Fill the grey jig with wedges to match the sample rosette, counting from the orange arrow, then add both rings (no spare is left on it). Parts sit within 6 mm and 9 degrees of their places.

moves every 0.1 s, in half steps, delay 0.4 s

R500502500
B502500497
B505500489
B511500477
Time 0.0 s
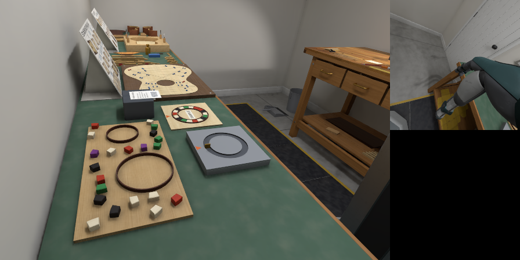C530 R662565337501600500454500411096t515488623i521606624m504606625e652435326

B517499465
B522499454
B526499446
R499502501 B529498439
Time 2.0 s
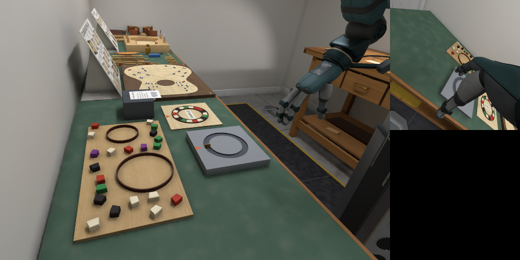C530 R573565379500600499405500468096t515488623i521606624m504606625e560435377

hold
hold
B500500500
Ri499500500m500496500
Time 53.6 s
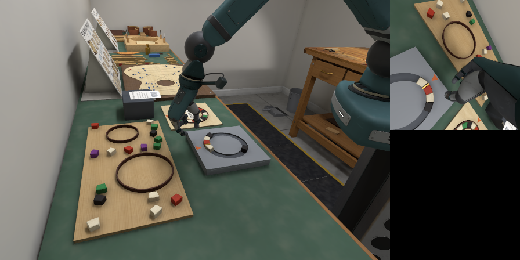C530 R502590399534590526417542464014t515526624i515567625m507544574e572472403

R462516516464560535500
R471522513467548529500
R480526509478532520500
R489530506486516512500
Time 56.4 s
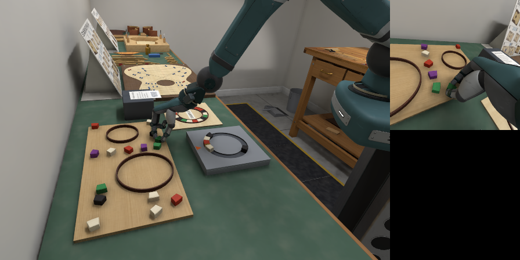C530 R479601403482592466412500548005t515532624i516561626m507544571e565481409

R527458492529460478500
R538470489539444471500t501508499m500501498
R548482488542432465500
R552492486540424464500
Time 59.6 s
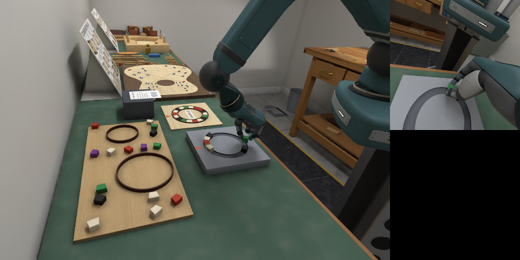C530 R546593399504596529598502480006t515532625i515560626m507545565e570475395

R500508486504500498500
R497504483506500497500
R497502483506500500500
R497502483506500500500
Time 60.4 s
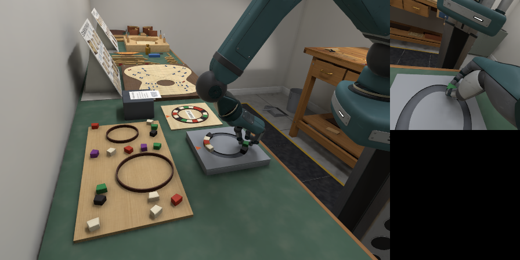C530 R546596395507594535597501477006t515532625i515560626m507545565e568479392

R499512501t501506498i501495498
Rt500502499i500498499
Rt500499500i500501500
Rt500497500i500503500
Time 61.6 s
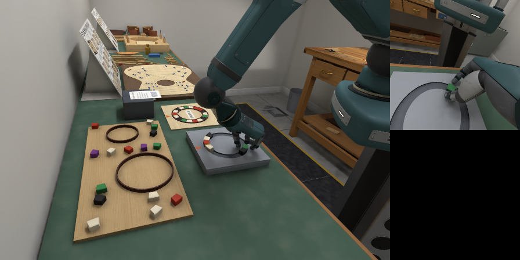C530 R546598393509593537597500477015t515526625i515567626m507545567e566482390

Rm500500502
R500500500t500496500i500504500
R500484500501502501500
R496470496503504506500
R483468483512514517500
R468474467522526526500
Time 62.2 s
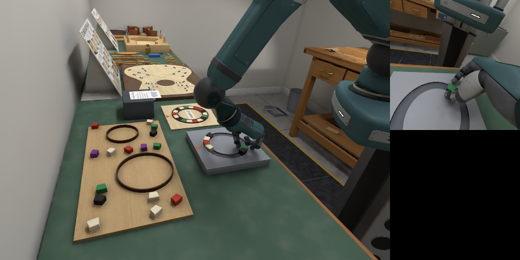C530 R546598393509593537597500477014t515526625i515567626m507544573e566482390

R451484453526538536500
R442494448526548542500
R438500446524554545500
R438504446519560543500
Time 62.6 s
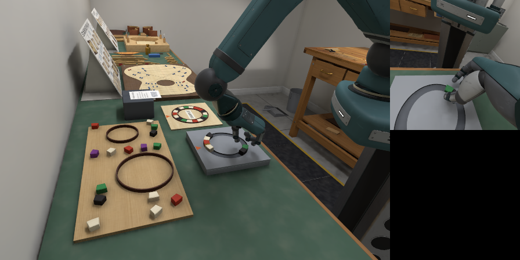C530 R544593392505591540596507472020t515523625i515571626m506544574e569478390

R437504448514564544500
R434504451509566542500
R432502452504568540500
R431502451498570540500
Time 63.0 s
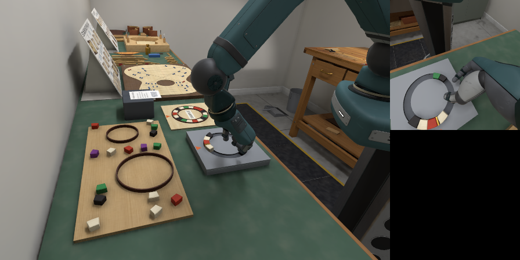C530 R532590381496582558575540447020t515523625i515571626m506544574e572477385

R432502452494572538500
R433502455490574537500
R433502455485574533500
R434500453481574532500
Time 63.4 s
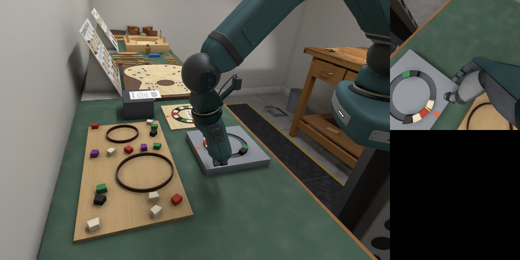C530 R519590370503576565527562426020t515523625i515571626m506544574e571479382

R434500453475574532500
R437500456471572530500
R437500456467572526500
R438500458462570525500
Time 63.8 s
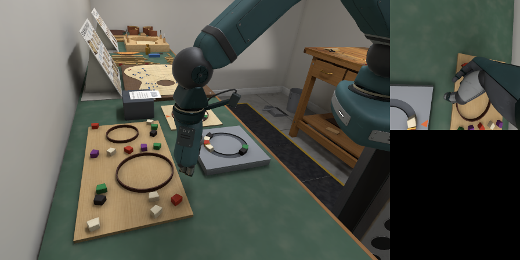C530 R504590359516582554468557424020t515522625i515571626m506544574e570481381

R438502458458568524500
R440502459454566522500
R441504460450564521500
R444506460445560520500
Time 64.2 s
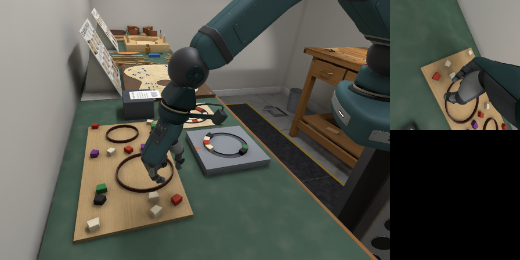C530 R491590348521595525422531446020t515522625i515571626m506544574e569483380

R444510460442556517500
R445514462439552514500
R451520464444544513500
R458524471452534510500
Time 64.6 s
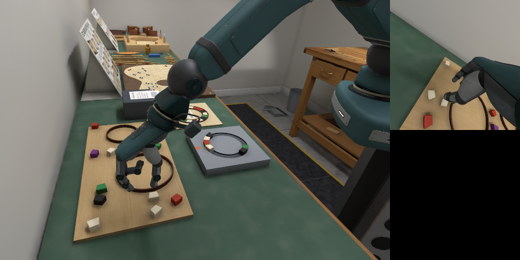C530 R475590336506598479400504491020t515522625i515571626m506544574e566487379

R473530482466522506500
R486532492480512506500
R494522500492506503500
hold
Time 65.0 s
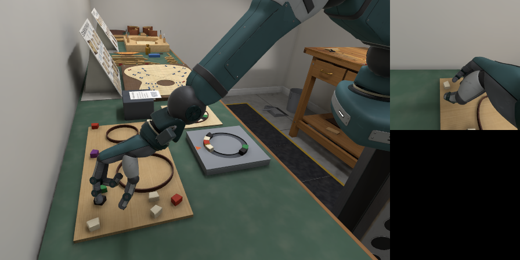C530 R465591327486583446403498523020t515522625i515571626m506544574e563494377

hold
hold
R490512502
R482520502503500500500
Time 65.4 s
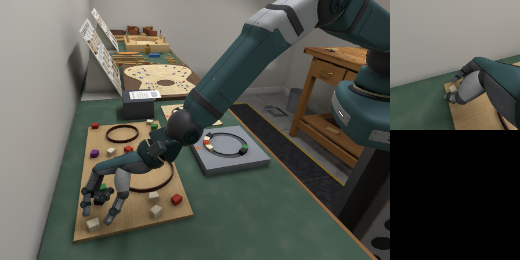C530 R460596323477572435406500534020t515522625i515571626m506544574e561501375

R486524500
R494522500
R500514500
R501510501t500508500i500494500
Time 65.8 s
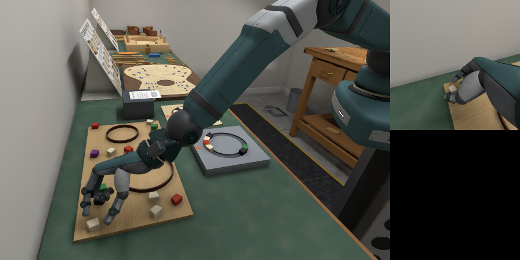C530 R460596324476572435406500534020t515522625i515571626m506544574e560503375

hold
Rt500508499i500494499
Rt500506499i500493499
Rt500505500
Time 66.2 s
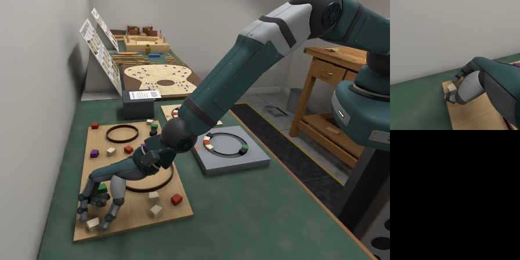C530 R458601324477573436406500534020t515523625i515571626m506544574e559507375

Ri500496500
Rt500501499i500499499
Rt501505497i501495498m500499497
R499502499504496498500m500500497
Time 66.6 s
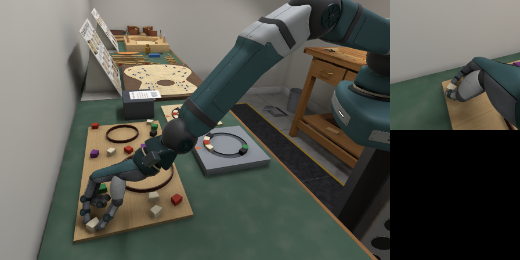C530 R458601324477573436406500534008t515531624i516564625m506544574e559507375

R494502494532478492500t501507498i501494499m500500497
R493498493555460486500t500506499m500500497
R496482496542468488500m500500497
R503466503520484494500m500500497
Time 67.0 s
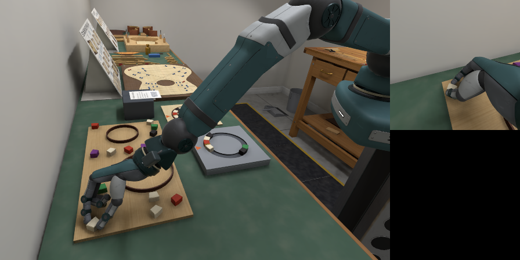C530 R458601324477573436406500534006t515532624i516562625m506544574e559507375

R519452515520482497500
R535450528531472494500m500500497
R549462539542458491500
R560480547549446486500
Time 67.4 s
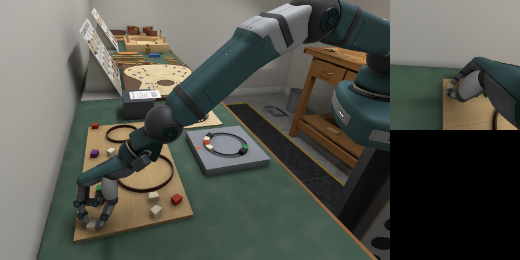C530 R457600324494589455401500515005t515533624i516562625m506544569e559508375

R568494551551440482500m500500498
R570500551549436481500
R572502552545432479500
R571504554541430478500
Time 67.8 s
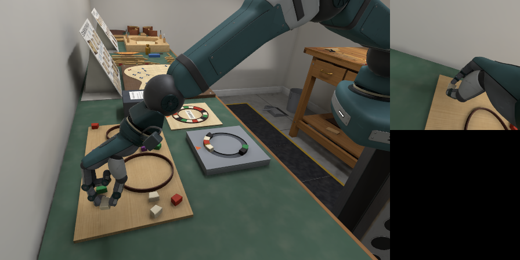C530 R464591330504597476400503494005t515533624i516562625m506544566e562497377

R572504555535430475500
R573506556532428472500
R573506556526428473500
R575506558522428471500
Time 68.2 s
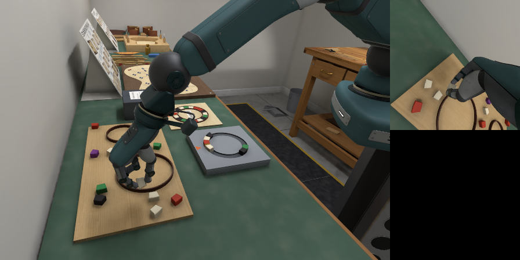C530 R480590342518597517415524454005t515533624i516562625m506544564e565490379

R576504559518428467500
R576504562513428466500
R576504562508428466500
R576504562503430465500
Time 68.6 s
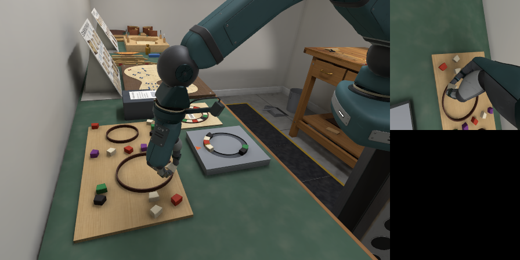C530 R495590356517586549454550427005t515533624i516562625m506544564e567485380

R575502563499432460500
R575502563495434459500
R575502566489436459500
R575502566485440458500
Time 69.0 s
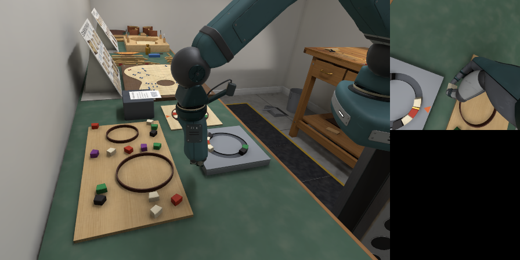C530 R511590369505578563510562422005t515533624i516562625m506544564e570480383

R572502566479446458500t502505499
R569504564476450458500
R562506557474458461500
R552510547475468468500
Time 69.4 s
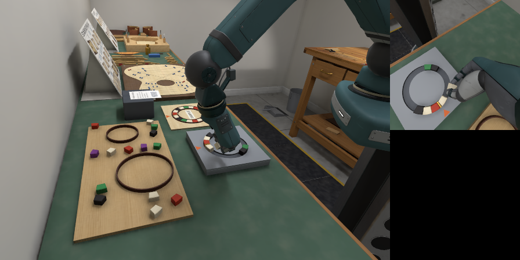C530 R527590383495581559562549439005t515533624i516562625m506544564e572476387

R536520532483480478500
R520524517490490487500
R510518507496496493500
hold
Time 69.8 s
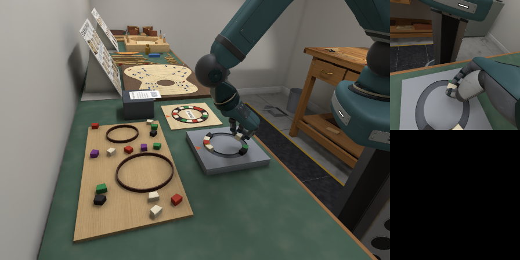C530 R541590396501590543591517462005t516533624i516562625m506544564e572474394

hold
hold
R497506494508508494500
R494510492517514488500
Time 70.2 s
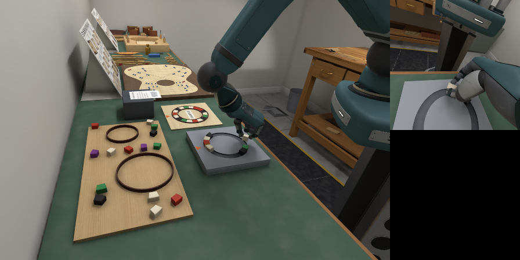C530 R547594401508594534596503471005t516533624i516562625m506544564e569476396

R496514493514510491500
R498516496
R501512493503500500500
R501508484506500497500
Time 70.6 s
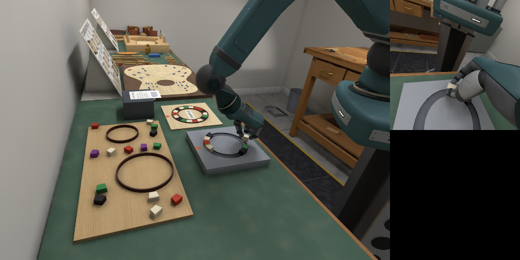C530 R547594400512592538595501467005t516533624i516562625m506544564e568478396

R500506480507500496500
R498504479508500497500
R497502480507500498500
R495502482506500497500t499505498
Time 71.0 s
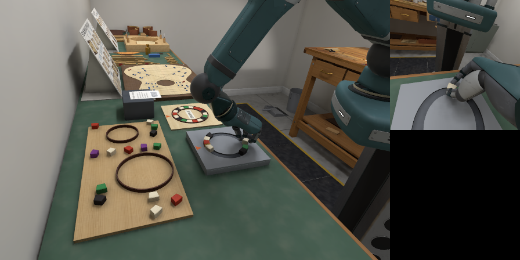C530 R547596399516589542594500465005t516533624i516562625m506544564e565483394

R493502482506500497500
R494504483506500497500
R496504490504500498500
R498506496
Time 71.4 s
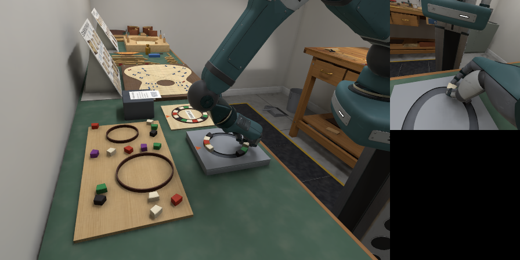C530 R546597394518586547594500465005t516533624i516562625m506544564e564485390

R500508500
R501510501t501504500i500496499
R500508503t500501500i500499500
Rt500499500i500501500
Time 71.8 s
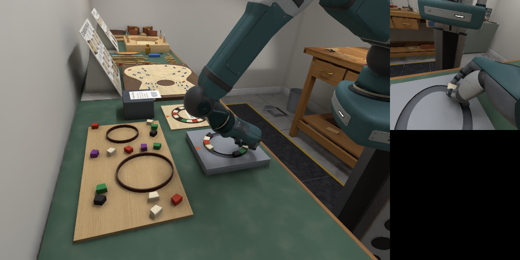C530 R545597391519584551594500465005t515533624i516562625m506544564e563488387

R500504500t500497499i500504500
Ri500503500
hold
Ri500501500m500500502
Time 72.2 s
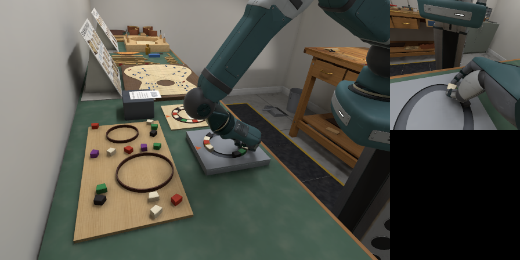C530 R545598392520584550594500465006t515532624i516562625m506544564e563489387

Rt500499501
Rt500499501m500499507
Rt500499501i499501500
Rm500500505
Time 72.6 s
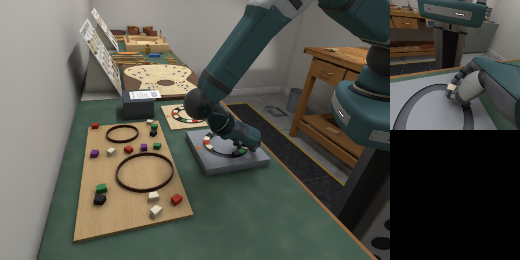C530 R545598392519584550594500465010t515529623i516565625m506544564e563489387

R500500500t500495500i500503500m500500502
R499484501501502501500t500494500i500503500m500500502
R493468502504506504500t500496500m500500502
R469464506515520517500t500499500
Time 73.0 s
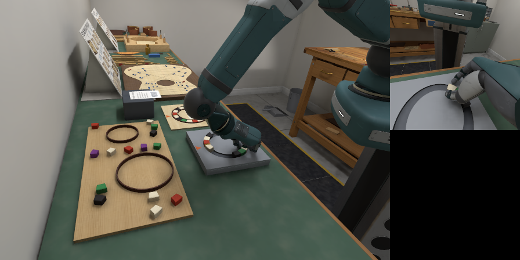C530 R545598392519584550594500465011t515529624i515566625m507543571e563489387

R444472510525538529500
R420484515532554539500
R407494516534566546500
R404500516532572547500
